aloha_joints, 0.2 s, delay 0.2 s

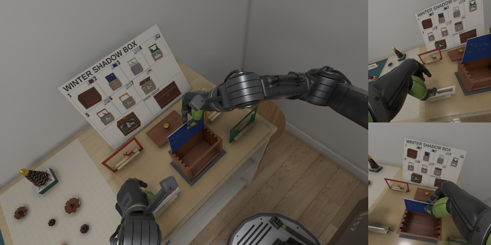R joints 64 23 -54 112 38 -91 86, 513 0 214, 8 45 -89, 98 -18 0, 0, tips 15 39 124, 17 51 125, 6 45 63, -10 42 56, -22 42 51. L joints 33 48 -25 131 42 -90 64, 454 198 163, 10 -30 -95, -98 -18 -5, 20, tips 15 -22 124, 15 -71 126, 6 -43 74, -10 -41 66, -21 -39 60. Torso joints 449. Base. Camera 229 161 728, 48 -26 -84, -66 -74 -15
[0.580, 0.830, -0.431, 2.290, 0.730, -1.576, 1.114, 0.21, 0.015, -0.022, 0.124, 0.015, -0.071, 0.126, 0.006, -0.043, 0.074, -0.010, -0.041, 0.066, -0.021, -0.039, 0.060, 1.115, 0.396, -0.946, 1.952, 0.668, -1.595, 1.499, 0.00, 0.015, 0.039, 0.124, 0.017, 0.051, 0.125, 0.006, 0.045, 0.063, -0.010, 0.042, 0.056, -0.022, 0.042, 0.051, 0.449, 0.000, 0.000, 0.000]

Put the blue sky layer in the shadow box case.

[0.581, 0.830, -0.431, 2.290, 0.730, -1.577, 1.114, 0.21, 0.015, -0.022, 0.124, 0.015, -0.071, 0.125, 0.006, -0.043, 0.074, -0.010, -0.041, 0.066, -0.021, -0.039, 0.060, 1.139, 0.362, -0.983, 1.929, 0.643, -1.638, 1.497, 0.00, 0.016, 0.048, 0.121, 0.019, 0.041, 0.120, 0.006, 0.045, 0.063, -0.011, 0.043, 0.056, -0.022, 0.042, 0.051, 0.449, 0.000, 0.000, 0.000]
